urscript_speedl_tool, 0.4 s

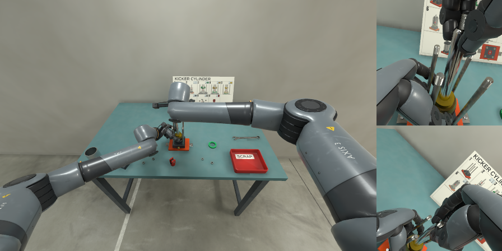R -64 427 523, 0 100 1, -16 -1 99, 6, tips 17 34 123, 25 59 125, 6 54 125, -13 40 60. L -61 553 523, 72 70 6, 19 -11 -97, 25, tips 17 -19 124, 26 -76 125, 6 -45 63, -14 -43 56. Base. Head 0 42. Camera 634, 0 67 74, 100 0 0

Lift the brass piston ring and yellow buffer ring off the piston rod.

speedl(in_tool([-0.019, -0.001, 0.000, 0.00, 0.00, 0.00]), a=5) # right
rq_move(255) # right
set_thumb([0.000, 0.000, 0.000]) # right
set_index([0.000, 0.000, 0.000]) # right
set_middle([0.000, 0.000, 0.000]) # right
set_ring([0.000, 0.003, -0.006]) # right
speedl(in_tool([0.000, 0.000, 0.000, 0.00, 0.00, 0.00]), a=5) # left
rq_move(228) # left
set_thumb([0.000, 0.000, 0.000]) # left
set_index([0.000, 0.000, 0.000]) # left
set_middle([0.000, 0.000, 0.000]) # left
set_ring([0.000, 0.000, 0.000]) # left
set_base([0.000, 0.000, 0.000])
set_head([0.00, 0.00])
